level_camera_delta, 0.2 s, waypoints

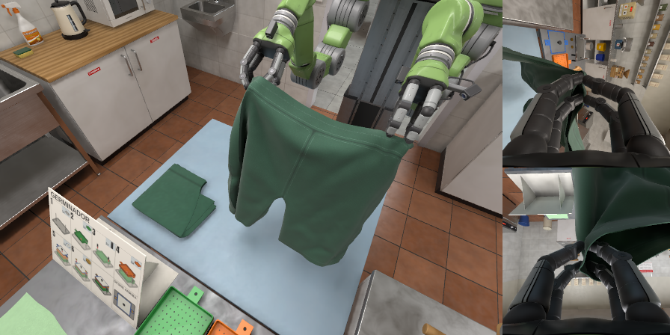R 8 335 517, -42 58 -70, 86 0 -51, 0, tips 18 -9 148, 18 6 148, -18 5 148, -18 -9 148. L 287 331 353, -43 52 -73, -27 -85 -45, 0, tips 17 1 142, 18 -9 147, -18 -9 147, -18 3 142. Base. Camera 1764, 0 77 64, 100 -1 0

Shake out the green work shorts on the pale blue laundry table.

R500500499499500500500t500533478i500456466m500456466r500544468 L502499502500500500500t502481488i500540471m500540471r500469479 B500500500
